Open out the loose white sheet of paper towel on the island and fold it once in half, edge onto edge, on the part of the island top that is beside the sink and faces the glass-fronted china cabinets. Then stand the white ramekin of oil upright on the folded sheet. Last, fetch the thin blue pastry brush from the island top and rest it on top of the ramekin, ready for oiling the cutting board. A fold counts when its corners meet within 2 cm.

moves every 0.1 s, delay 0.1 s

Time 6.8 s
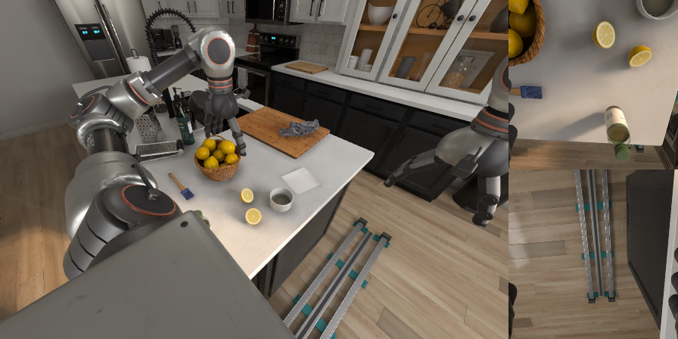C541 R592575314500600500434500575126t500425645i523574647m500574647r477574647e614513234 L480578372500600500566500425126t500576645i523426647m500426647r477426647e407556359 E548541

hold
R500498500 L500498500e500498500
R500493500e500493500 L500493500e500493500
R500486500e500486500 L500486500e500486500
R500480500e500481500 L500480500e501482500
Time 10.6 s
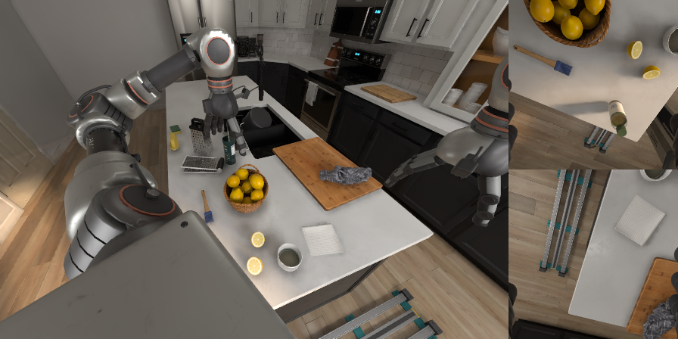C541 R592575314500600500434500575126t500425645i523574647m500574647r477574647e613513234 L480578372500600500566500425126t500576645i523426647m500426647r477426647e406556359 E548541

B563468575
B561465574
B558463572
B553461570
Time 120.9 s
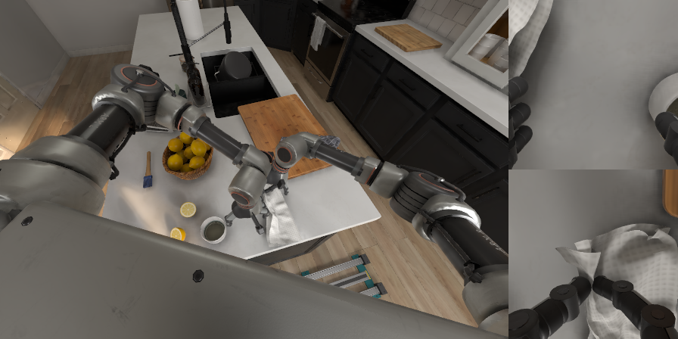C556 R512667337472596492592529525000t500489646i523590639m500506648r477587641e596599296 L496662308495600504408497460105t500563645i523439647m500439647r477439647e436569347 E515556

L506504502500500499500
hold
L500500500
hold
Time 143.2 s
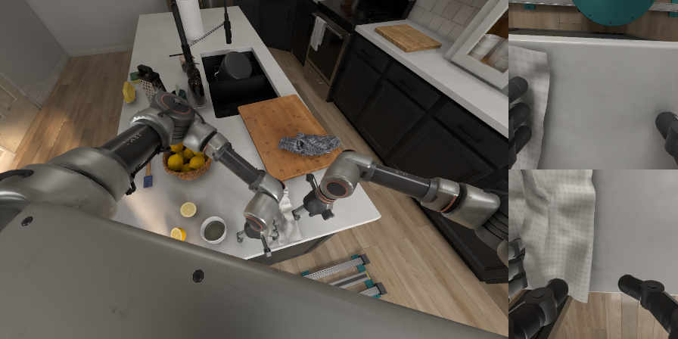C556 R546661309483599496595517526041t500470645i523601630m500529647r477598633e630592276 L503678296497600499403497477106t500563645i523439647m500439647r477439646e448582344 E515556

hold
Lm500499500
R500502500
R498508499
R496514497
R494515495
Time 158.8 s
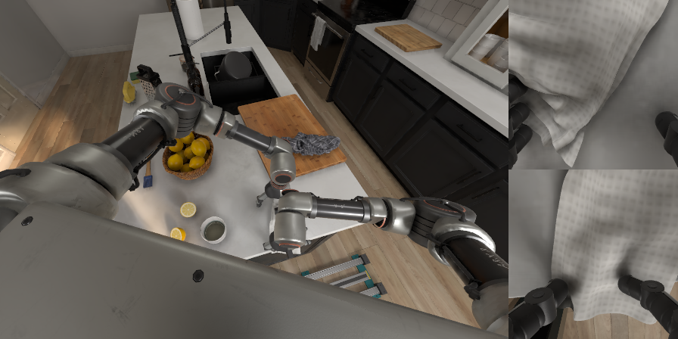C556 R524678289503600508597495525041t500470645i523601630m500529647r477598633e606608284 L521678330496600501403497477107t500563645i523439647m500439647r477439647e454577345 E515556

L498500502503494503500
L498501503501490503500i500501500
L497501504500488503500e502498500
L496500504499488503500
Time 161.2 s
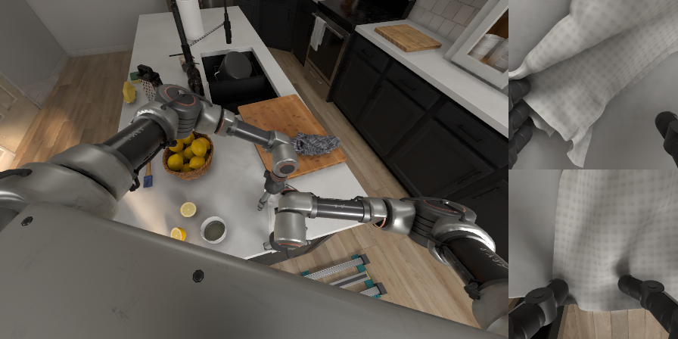C556 R524678290503600508597495525041t500470645i523601630m500529647r477598633e605608285 L517676333487599492435485425106t500563645i523441647m500439647r477439647e453578345 E515556

Li500492498
Li500492498
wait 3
L499493502
L497485503
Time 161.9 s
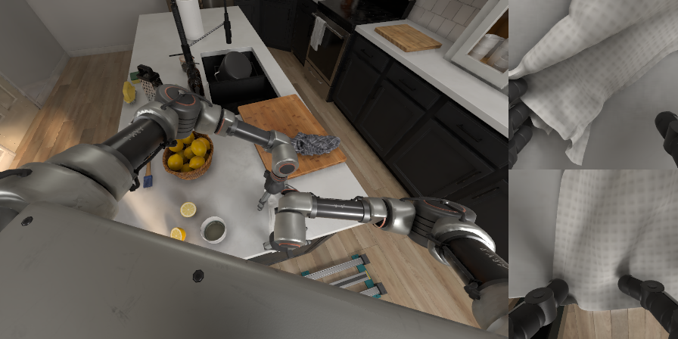C556 R524678290503600508597495525041t500470645i523601630m500529647r477598633e605608285 L517676333487599491435485425106t500563645i523438646m500439647r477439647e453577345 E515556

Rt500498501 L496478503i500499500
L493476503500500500500i500504501
L483478503501503499500i500505501
R500500500 L473482502501507498500
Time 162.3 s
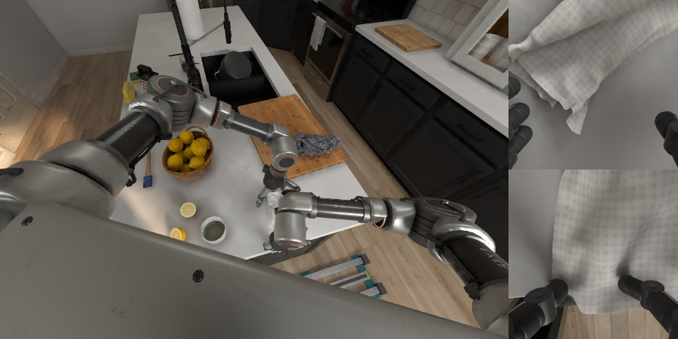C556 R524678289503600508597495525041t500469645i523601630m500529647r477598633e605608284 L515668334486599492435485425106t500562645i523434646m500439647r477439647e449572346 E515556

R500493501 L462487502501510496500i500503501
R501485501t500499500 L454491499501512495500
R502479501t500501500 L454493491501513495500i500501500
R504477502t500504499m500497500 L459494481501515496500e461486496
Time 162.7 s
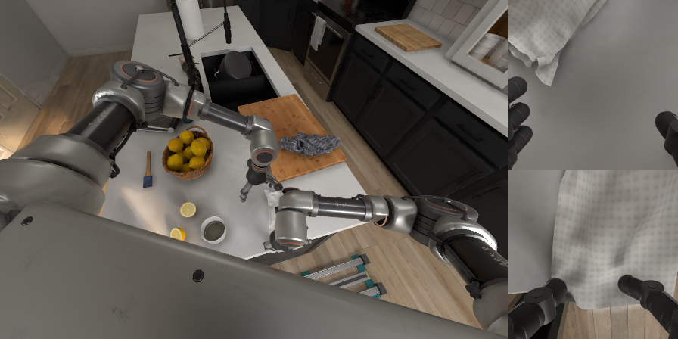C556 R525674289503600508597495525043t500468646i523601630m500529647r477598633e606606286 L497661334492600496423492437106t500563645i523439647m500439647r477439647e426564347 E515556

R511479505498499501500t500506499m500495500 L474495470500515498500
R519481509497499502500t500506500m500495500 L488497460500515499500
R528486514496500504500t500505500m500495500 L496499456500514500500
R533490520495500505500t500502500m500499500 L500499456499513501500
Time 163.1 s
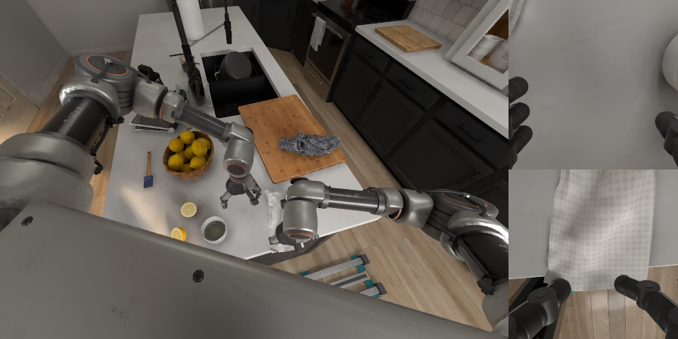C556 R531665292500600506596498526033t500473645i523601630m500524647r477598633e616599284 L487659320496600499410496456106t500563645i523439646m500439647r477439647e422562347 E515556

R531492526494499504500t500508498i500500499m500488497r500503497 L504500458499513500500
R525492532495499504500t500502500i500501499m500498500r500504496 L508502461500512500500
R515494538t500507498i500501499m500491497r500503497 L514504469500507500500
R505495543499500501500t500499500m500504501r500502498 L521506477
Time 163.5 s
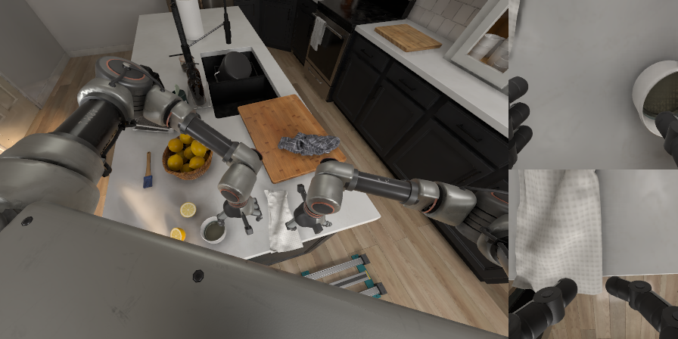C556 R543661304494600498596506527022t500478644i523599632m500518646r477598634e624592281 L489660303496600500404496472106t500563645i523439646m500439647r477439647e433566348 E515556

R497496545i500504496 L526507484
R492497546t500498501 L527507487
R487499542m500502501 L523506490
R481501537501500499500i500503498 L518505492
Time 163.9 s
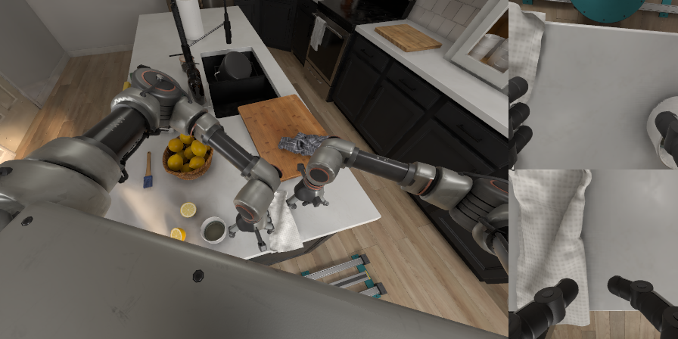C556 R542660321494600497596507527024t500478644i523600632m500520646r477596635e619590287 L499662296496600499404496473106t500563645i523439646m500439647r477439647e444571347 E515556

R475503531502500498500 L510503495
R470505524502500497500
R467507517502500496500
R467508513502500497500
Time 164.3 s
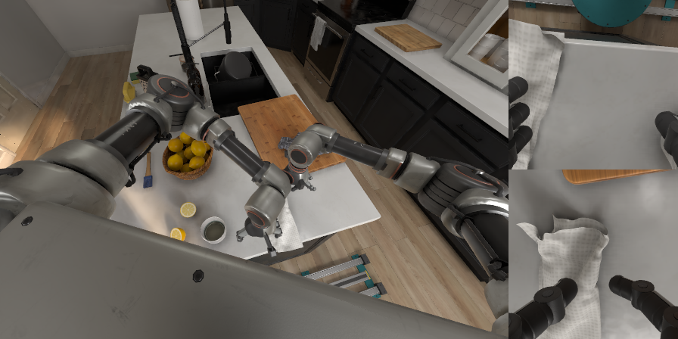C556 R530661336497600498596504527026t500478645i523602630m500521647r477596635e601591298 L504664294496600499404496473106t500563645i523439646m500439647r477439647e450573346 E515556

R474507509502500498500
R482505506501500498500
R491502503
hold
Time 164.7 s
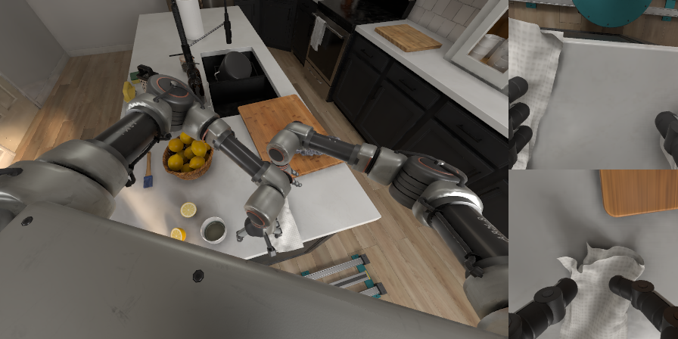C556 R520664340501600499596500527026t500478645i523602629m500521647r477596635e592592302 L504664294496600499404496473106t500563645i523439646m500439647r477439647e450573346 E515556

hold
L504499495
L507499489
L509498485
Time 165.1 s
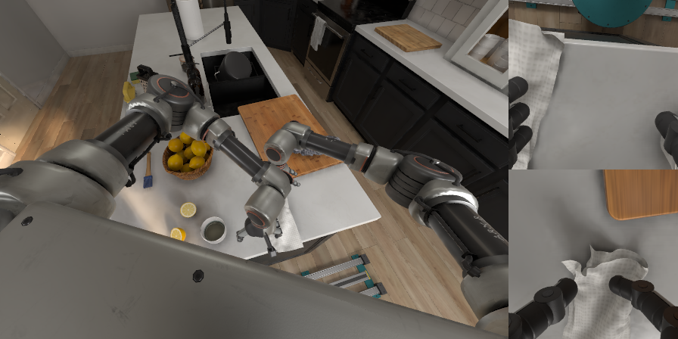C556 R520664340501600499596500527026t500478645i523602629m500521647r477596635e592592302 L505663292496600499404496473106t500563645i523439646m500439647r477439647e452574345 E515556

L510498484
L509498486
L507499488
L504500493
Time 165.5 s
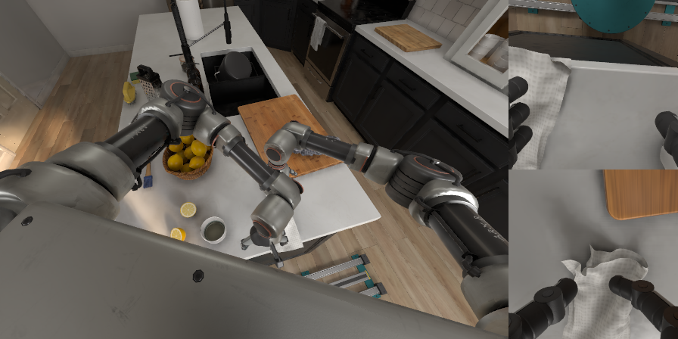C556 R520664340500600500596500527026t500478645i523602629m500521647r477596635e592592302 L508663287496600499404496473106t500563645i523439646m500439647r477439647e457575344 E515556

hold
hold
L499502507500501500500
L497505515500503500500
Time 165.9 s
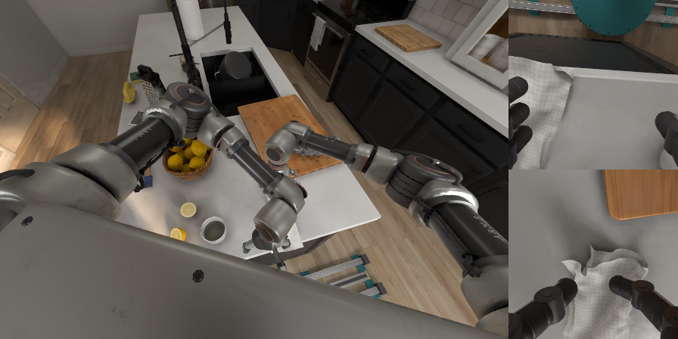C556 R520664340500600499596500527026t500478645i523602629m500521647r477596635e592592302 L509663285496600499404496473106t500563645i523439646m500439647r477439647e459576344 E515556

L495508523500503500500
R500501500t500502500m500497500r500507494 L494510529500504499500
R502505496496500499500t500503499m500495498 L494512528500504499500
R505510492491501498500t500513496i500496503m500480493r500504497 L495514524500504500500
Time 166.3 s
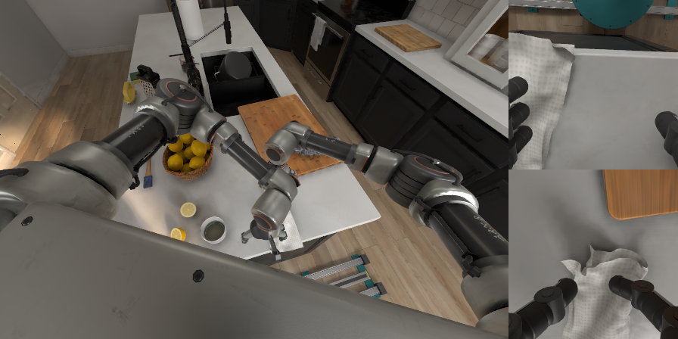C556 R520664340501600499596500527024t500478645i523602629m500520647r477598634e591592302 L507667296496600499402496478106t500563645i523439646m500439647r477439647e451574346 E515556

R507514490489501497500t500503500i500501500m500498500r500504496 L497514517
R508515489488500497500t500508497i500499501m500489496r500501499 L498513510
R507514491490500497500t500497502i500502498m500507503r500502498 L498514506
R506514494494501498500 L499515504
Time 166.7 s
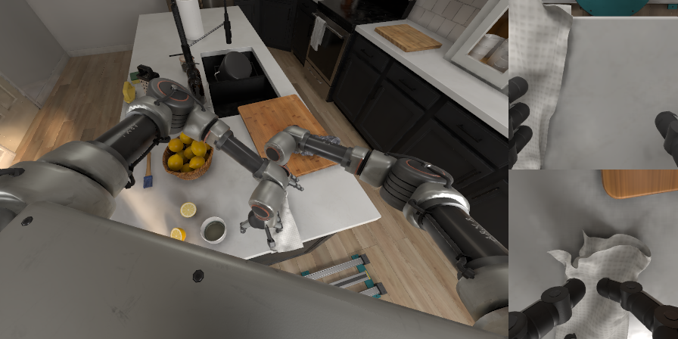C556 R523670335505598482596500526005t500486643i523601630m500508643r477601631e588595301 L506673302496600499402496481106t500563645i523439646m500439647r477439647e448576345 E515556

R504513496m500508503 L500514502
R505512498499500500500r500501499 L500512501
R507510500 L500507501
R508508501
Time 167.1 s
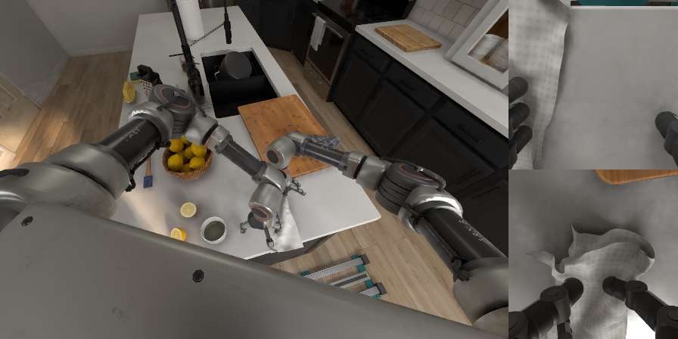C556 R525676334505597478597500526016t500482645i523602629m500516646r477602629e588597300 L506678303496600499402496481107t500563645i523439646m500438647r477439647e448579345 E515556

R509505501 Lm500501500
R510503502
R511501502
R511500502
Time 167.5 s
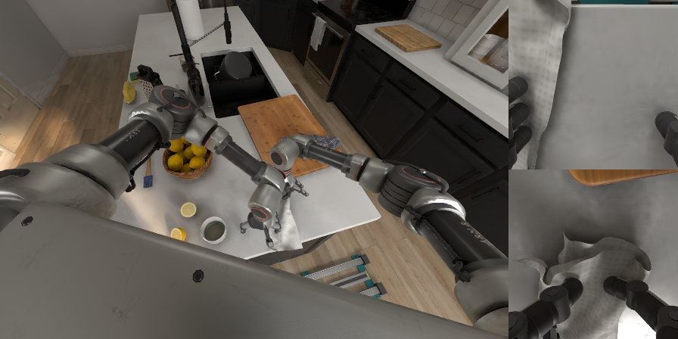C556 R529678334505597478597500526016t500482645i523602629m500516646r477603629e591598299 L506678303497600500402497481106t500563645i523439646m500439646r477439647e448579345 E515556

R511500502
R511501502
R510502502
R509502502 Lr500499500
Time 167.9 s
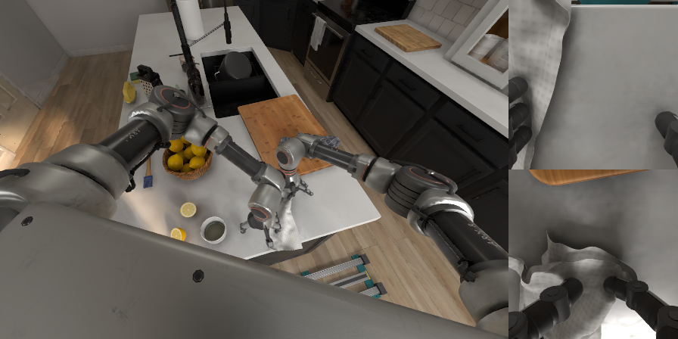C556 R534678335505597478597500526016t500482645i523602629m500516646r477603629e593597298 L506678303497600500402497481106t500563645i523439646m500439646r477439647e448579345 E515556

R507503501 Li500500501
R506503501
hold
hold
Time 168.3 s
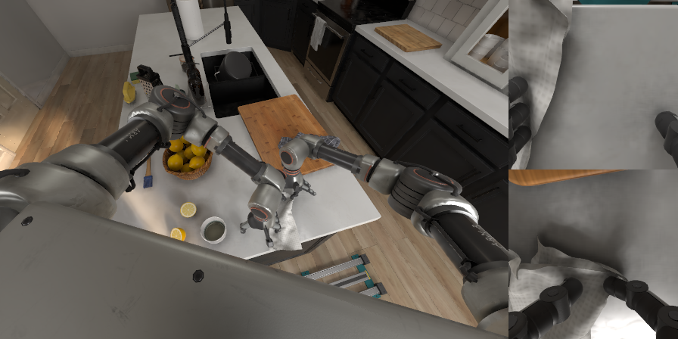C556 R537679335505597478597501526017t500482645i523602629m500516646r477603629e595597298 L506678303497600500402497481106t500563645i523439647m500439646r477438647e448579345 E515556

L500501500r500501500
hold
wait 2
R501494500 Li500500499
R500486500
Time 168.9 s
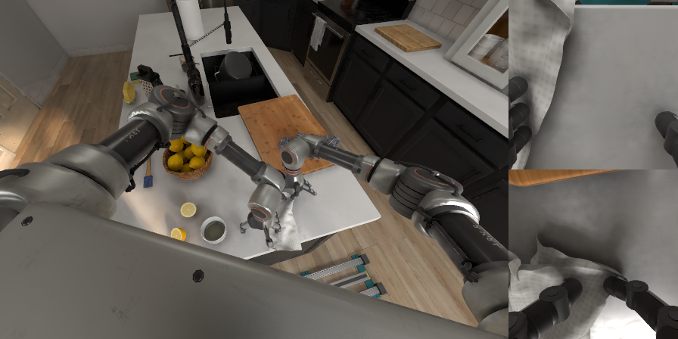C556 R537678335505597478597501526017t500482645i523602629m500516646r477603629e596597298 L506678303497600499402497481106t500563645i523439647m500439646r477439647e448579345 E515556

R498481501502504500500
R497481502503508500500
R497484503503511500500
R496488503503511500500
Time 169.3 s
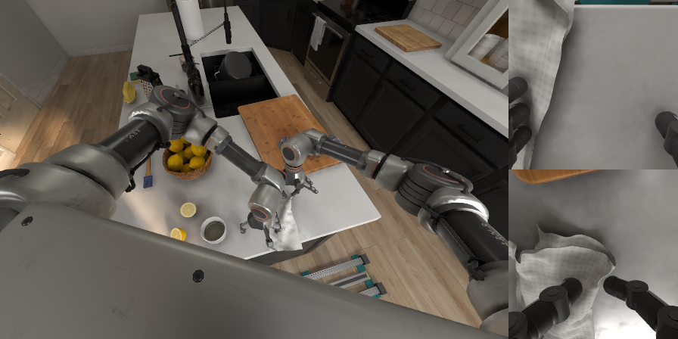C556 R536671336504598481598500518017t500482645i523602629m500516646r477603629e598594298 L506678303497600500402497481106t500563645i523439646m500439646r477439647e448579345 E515556

R497493502502507500500
hold
hold
Li500500501
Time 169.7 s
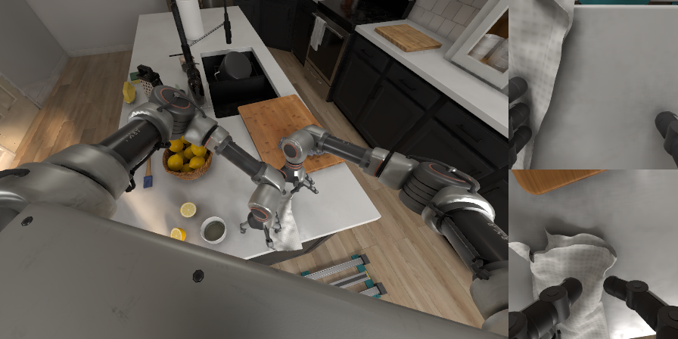C556 R535668337502599483600499509017t500482645i523602629m500516646r477603629e599593298 L506678303497600500402497481106t500563645i523439646m500439646r477439647e448579345 E515556

R500500500499501500500t500499500m500501500
R495500503498505500500
R489501506497510500500
R484501509496514501500
R482501510495517501500
